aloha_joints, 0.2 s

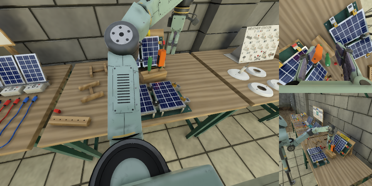R joints -2 121 86 56 -115 -110 -118, 723 -300 1114, -1 0 -100, -84 54 0, 62. Torso joints 613. Base. Head -11 49. Camera 233 -15 1340, 65 -13 -75, -20 -98 0
[-0.029, 2.120, 1.495, 0.985, -2.014, -1.924, -2.055, 0.52, 0.613, 0.000, 0.000, 0.000, -0.199, 0.849]

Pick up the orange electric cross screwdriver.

[0.008, 2.126, 1.576, 0.857, -2.011, -1.916, -2.306, 0.52, 0.613, 0.000, 0.000, 0.000, -0.198, 0.849]
